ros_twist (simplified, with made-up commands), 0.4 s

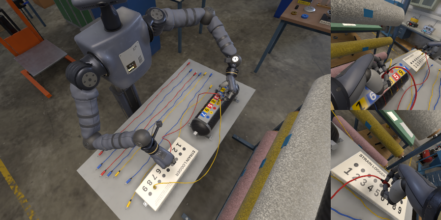R 481 -227 151, -5 -2 -100, 99 13 -5, 1, tips 18 35 106, 18 56 108, 6 45 63, -10 43 56, -22 42 51. L 508 217 198, -30 -72 -63, -92 38 1, 1, tips 18 -34 107, 19 -56 108, 7 -45 62, -11 -43 56, -22 -42 51. Base. Camera 661 -359 978, -38 37 -85, 78 63 -8

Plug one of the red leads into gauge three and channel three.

right_twist: {linear: {x: 0.005, y: 0.064, z: 0.027}, angular: {x: 0.69, y: 0.14, z: 0.18}}
right_gripper: {position: 0.000}
right_thumb: {thumb_x: 0.000, thumb_y: 0.000, thumb_z: 0.000}
right_index: {index_x: 0.000, index_y: 0.000, index_z: 0.000}
right_middle: {middle_x: 0.000, middle_y: 0.000, middle_z: 0.000}
right_ring: {ring_x: 0.000, ring_y: 0.000, ring_z: 0.000}
right_little: {little_x: 0.000, little_y: 0.000, little_z: 0.000}
left_twist: {linear: {x: 0.000, y: 0.000, z: 0.000}, angular: {x: 0.00, y: 0.00, z: 0.00}}
left_gripper: {position: 0.000}
left_thumb: {thumb_x: 0.000, thumb_y: 0.000, thumb_z: 0.000}
left_index: {index_x: 0.000, index_y: 0.000, index_z: 0.000}
left_middle: {middle_x: 0.000, middle_y: 0.000, middle_z: 0.000}
left_ring: {ring_x: 0.000, ring_y: 0.000, ring_z: 0.000}
left_little: {little_x: 0.000, little_y: 0.000, little_z: 0.000}
cmd_vel: {linear: {x: 0.000, y: 0.000}, angular: {z: 0.000}}
